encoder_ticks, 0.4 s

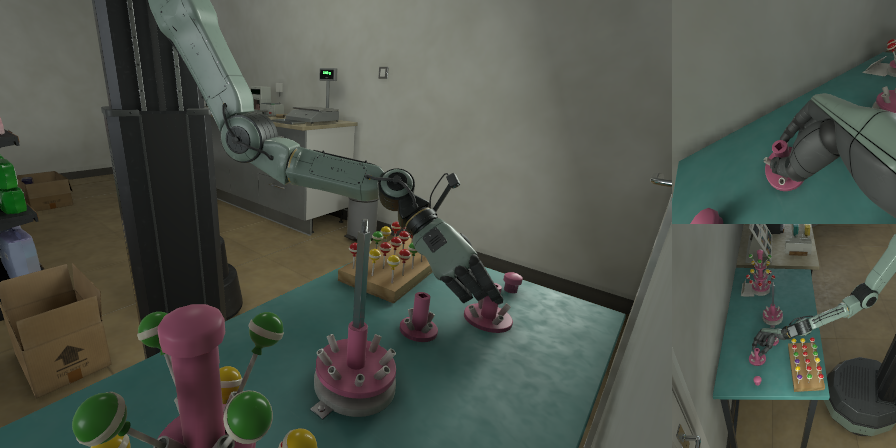R joints -38 22 61 -43 -40 114, 694 384 65, 43 56 -71, 79 -61 -1, 16, tips 20 31 149, 20 80 150, 8 52 89, -14 48 80. Torso joints 744. Base. Camera 1042 -219 418, -77 54 -35, 57 82 3
1618,2296,2740,1562,1593,3346,16,20,31,149,20,80,150,8,52,89,-14,48,80,744,0,0,2048

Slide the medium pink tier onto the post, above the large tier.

1618,2295,2741,1563,1593,3346,0,20,35,148,21,74,149,8,53,90,-14,48,80,744,0,0,2048
